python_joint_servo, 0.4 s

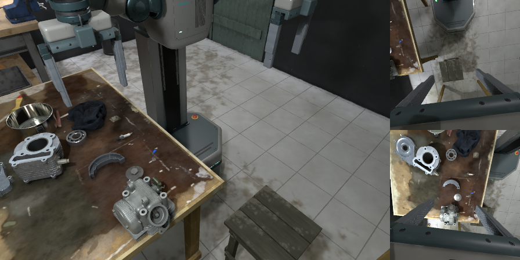R joints 3 113 7 107 115 -92 21, 425 -557 301, 0 0 -100, 4 100 0, 128. L joints 110 3 -89 73 -71 98 -109, 616 -73 310, 0 0 -100, 0 100 0, 128. Torso joints 599. Camera 968 -717 633, -56 49 -67, 65 76 1
right.servo_j([0.050, 1.971, 0.119, 1.870, 2.003, -1.607, 0.358])
right.gripper.move(0.128)
left.servo_j([1.926, 0.060, -1.557, 1.266, -1.242, 1.707, -1.910])
left.gripper.move(0.128)
torso.move(0.599)

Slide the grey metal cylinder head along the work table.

right.servo_j([-0.174, 2.041, 0.140, 1.770, 1.995, -1.434, 0.672])
left.servo_j([1.926, 0.060, -1.557, 1.265, -1.242, 1.707, -1.911])
